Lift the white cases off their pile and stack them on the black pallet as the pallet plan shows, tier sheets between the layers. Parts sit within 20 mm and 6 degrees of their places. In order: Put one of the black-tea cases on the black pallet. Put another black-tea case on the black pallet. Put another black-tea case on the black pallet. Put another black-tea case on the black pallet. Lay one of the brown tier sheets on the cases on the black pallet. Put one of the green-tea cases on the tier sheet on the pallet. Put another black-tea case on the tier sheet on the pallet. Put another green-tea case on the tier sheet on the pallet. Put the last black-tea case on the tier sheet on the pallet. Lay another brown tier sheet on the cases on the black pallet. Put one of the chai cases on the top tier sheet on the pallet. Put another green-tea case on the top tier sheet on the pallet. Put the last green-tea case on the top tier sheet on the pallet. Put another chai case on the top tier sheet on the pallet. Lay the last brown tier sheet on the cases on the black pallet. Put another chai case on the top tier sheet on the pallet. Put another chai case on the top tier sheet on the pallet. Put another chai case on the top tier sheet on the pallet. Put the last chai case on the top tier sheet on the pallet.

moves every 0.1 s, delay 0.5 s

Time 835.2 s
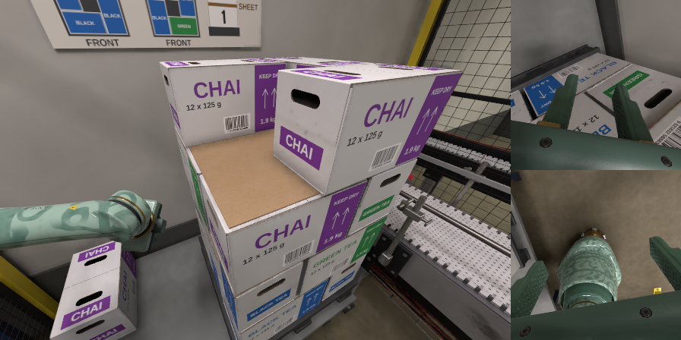C533 R619567223500600501554501416110e599497155 L432615338481583552504448585038e378554280 E517533

L483551510500493500504
L484550512500494500500
L484547512500495500500
L488537510500496499500
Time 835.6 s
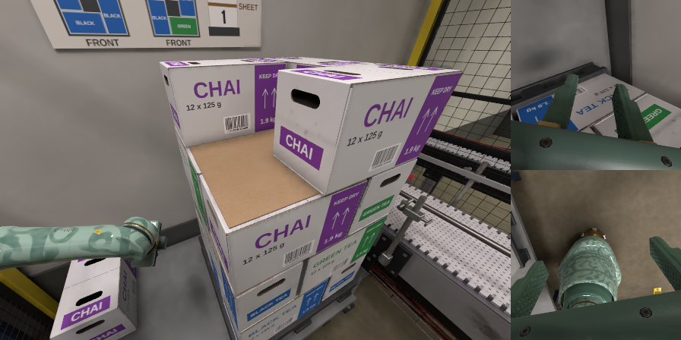C533 R619567223500600501554501416110e599497155 L425634341476583550496448585038e380560282 E517533

L492525507501497499500
L497512505
hold
L500499501500500500500
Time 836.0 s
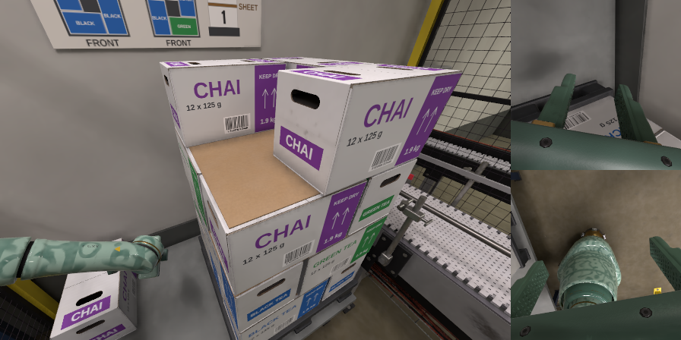C533 R619567223500600501554501416110e599497155 L417657345471583547487448584044e386569285 E517533

hold
L500499500 B500501501
B500505510
B500512527
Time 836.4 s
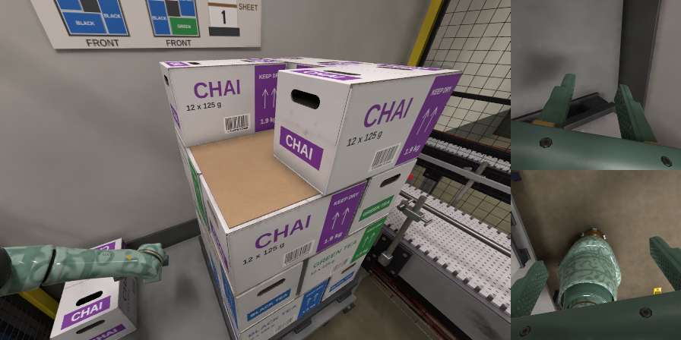C533 R619567223500600501554501416110e599497155 L412671348468583546482447583044e391576287 E517533

B499520544
B498526555
B498527559
B498525555
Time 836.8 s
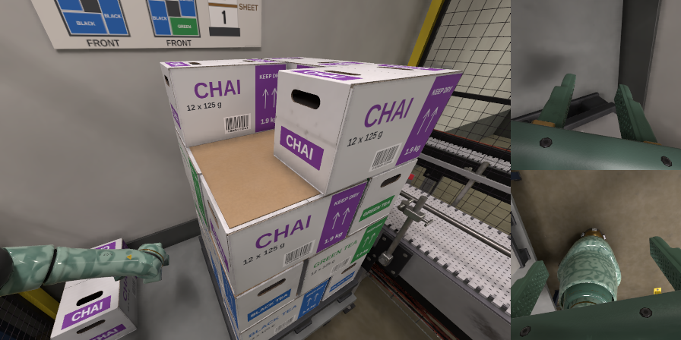C533 R619567223499600501554501416110e599497155 L412671349468583546483447583044e391576287 E517533

B499520544
B500513527
hold
hold
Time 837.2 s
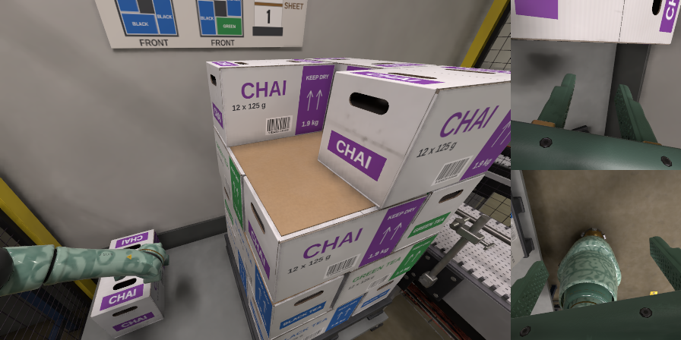C533 R619567223499600500554501416110e600497152 L412671349468583546482447583044e395576289 E517533

hold
hold
hold
hold
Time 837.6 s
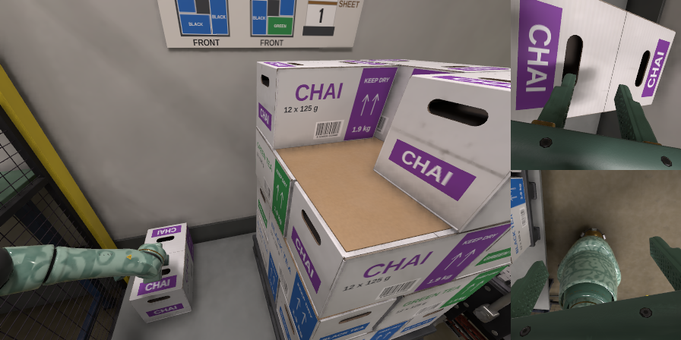C533 R620567223500600500554500416110e600497155 L412671349469583546482447583044e392576287 E517533

L500508502500499499500
L498518505500498499500
L496522508500498499500
L495519508
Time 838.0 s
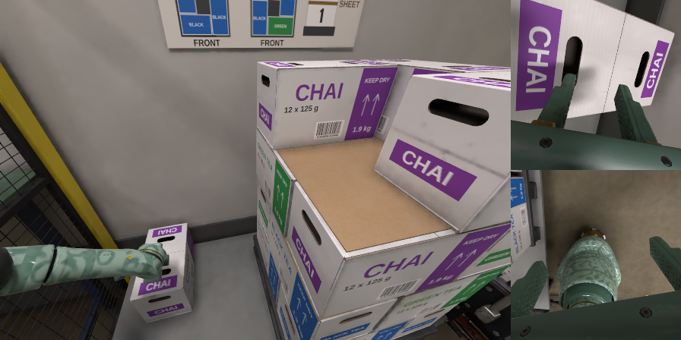C533 R619567223500600500554501416110e599497155 L412671349469583546482447583044e391576287 E517533

L497511505
hold
hold
hold
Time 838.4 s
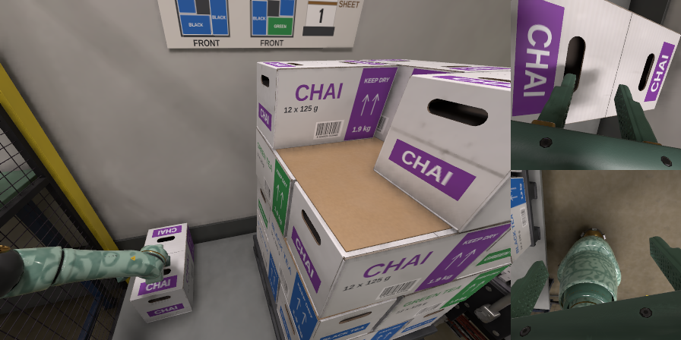C533 R619567223500600501554501416110e599497155 L412675350468583546481447583044e393578288 E517533

hold
hold
L499500500
hold
hold
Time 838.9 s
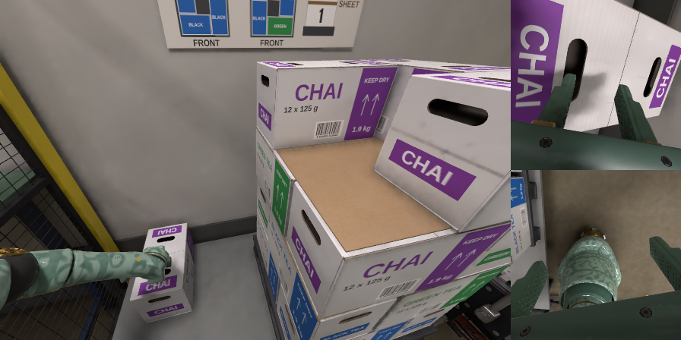C533 R619567223500600501554501416110e599497155 L410680352469583545480447583044e396581289 E517533

L500499499
hold
L499500500
L498504503
L497508505
L497511506
L497511506
L496510506
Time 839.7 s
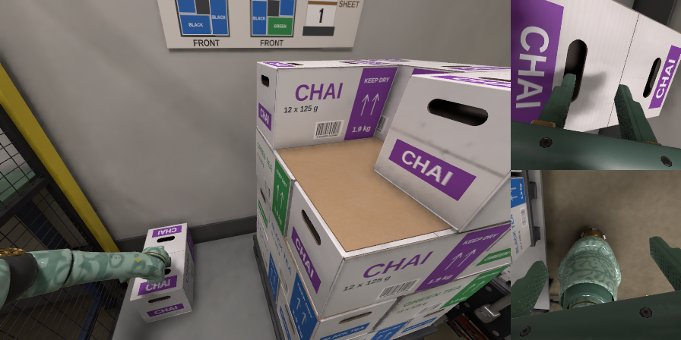C533 R619567223500600501554501416110e599497155 L410680352469583545480447583044e396581289 E517533

L495509506
L495508507
L496507507502500500500
L497508506505500501500
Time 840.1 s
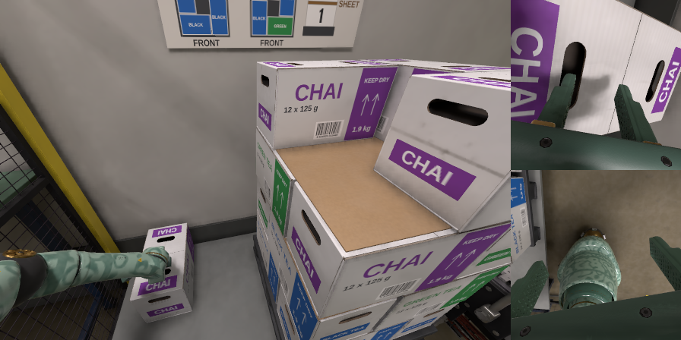C533 R619567223500600501554501416110e599497155 L409684354468583545480447583044e399583289 E517533

L496508505508500502500
L496506505512499503500
L497503504515499504496
L499500502515500504500
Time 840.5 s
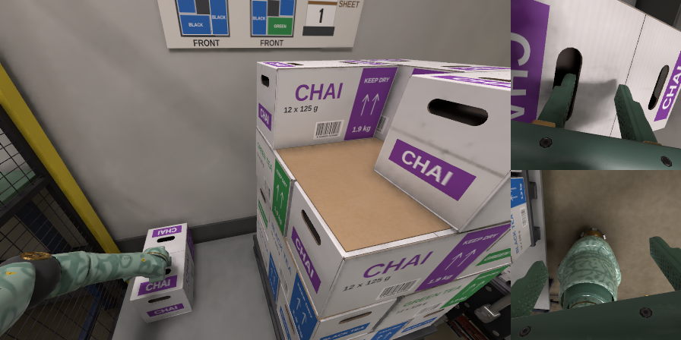C533 R619567223500600501554501416110e599497155 L407688358468583546480447582044e403587290 E517533

L500499500512501503496
L500499500507500501496
L500499500504500501496
L500499501503500501496
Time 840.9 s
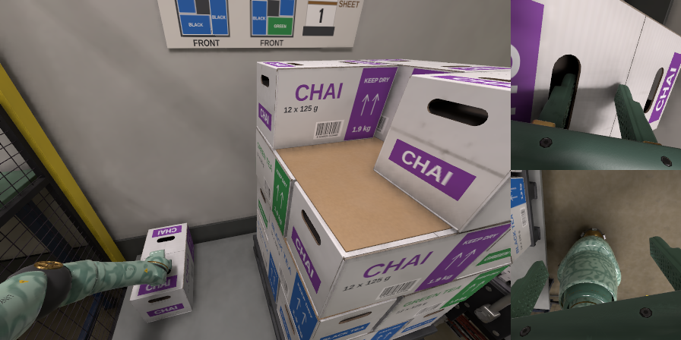C533 R619567223500600501554501416110e599497155 L405691360465575556481436574043e406591289 E517533

L499498501
L499498501503500500496
hold
hold
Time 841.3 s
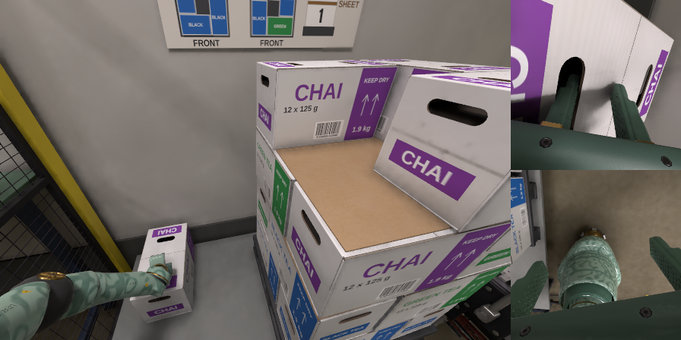C533 R619567223500600500554501416110e599497155 L405691360463567565483427566034e408595286 E517533

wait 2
L499491501
L500483499
L500473497e479482500
L501465495e476480499
L503459495507500502500
